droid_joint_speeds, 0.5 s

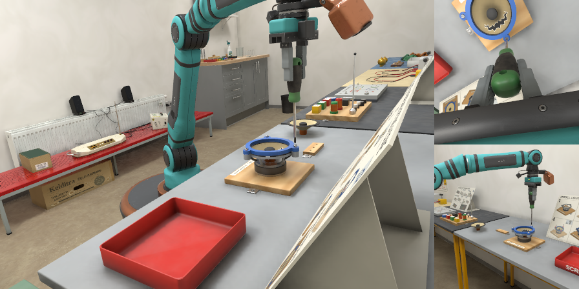R joints 6 20 65 0 95 -7, 852 -77 266, 0 1 -100, -3 100 1, 31. Camera 1368 -647 346, -80 53 -30, 57 82 -8

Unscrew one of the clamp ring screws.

[0.00, -0.01, 0.01, 0.00, 0.00, 2.04, 0.80]
